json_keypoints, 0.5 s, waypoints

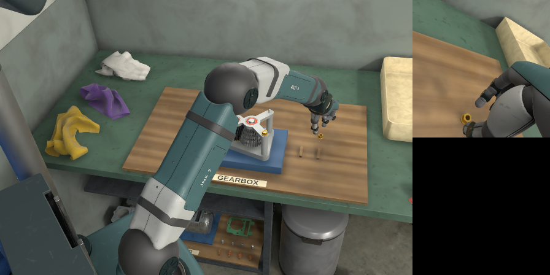R 708 189 59, -2 9 -100, 99 14 -1, 15, tips 14 26 124, 16 68 125, 6 43 74. Base. Camera -69 -478 930, 37 64 -67, 83 -55 -7
{"arm": {"points": [710.8, 179.0, 178.3, 690.7, 186.8, 59.0, 725.0, 191.5, 58.5], "thumb": [14.4, 25.7, 124.3], "index": [15.6, 67.5, 125.4], "middle": [6.3, 43.1, 73.9]}, "base": [0.0, 0.0, 0.000]}

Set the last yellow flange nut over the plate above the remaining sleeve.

{"arm": {"points": [716.9, 177.3, 167.7, 698.6, 185.5, 48.2, 732.7, 190.2, 48.2], "thumb": [13.9, 25.2, 124.2], "index": [15.6, 67.2, 125.3], "middle": [6.3, 43.2, 74.1]}}
